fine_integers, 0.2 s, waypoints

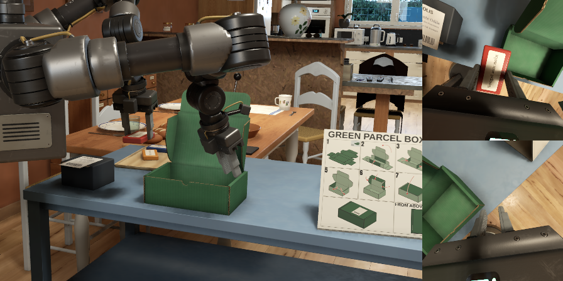R 544 -118 939, 41 11 -91, 25 -97 0, 26. L 379 129 995, 15 19 -97, 77 -64 0, 55. Base. Camera -59 -1321 1314, 40 89 -22, 91 -41 2
54363,-11823,93939,-29896,-3746,-6565,2578,37948,12865,99471,-27290,-12849,-3335,5511,0,0,0

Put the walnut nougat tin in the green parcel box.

54302,-11829,93968,-29899,-3750,-6584,2578,50410,4913,91921,-27467,-12566,-3500,4017,44,0,6
